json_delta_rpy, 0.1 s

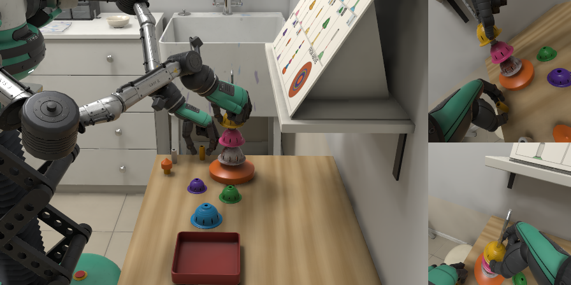R 589 4 163, 1 43 -90, 100 -1 0, 26, tips 15 17 124, 15 74 125, 7 43 70, -10 40 63, -21 39 56. L 503 85 30, 7 -5 -100, -100 1 -7, 25, tips 15 -27 124, 24 -67 125, 6 -67 125, -10 -42 59, -21 -40 54. Base. Camera 590 -1102 653, -4 89 -45, 100 4 -1

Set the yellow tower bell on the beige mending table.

{"right": {"position": {"x": 0.1, "y": 0.1, "z": 2.0}, "grip": 0.12, "ring": {"ring_x": 0.1, "ring_y": -0.1, "ring_z": -1.6}}, "left": {"position": {"x": 0.0, "y": 0.0, "z": 0.4}, "grip": 0.28, "ring": {"ring_x": 0.0, "ring_y": 0.6, "ring_z": 4.7}}}
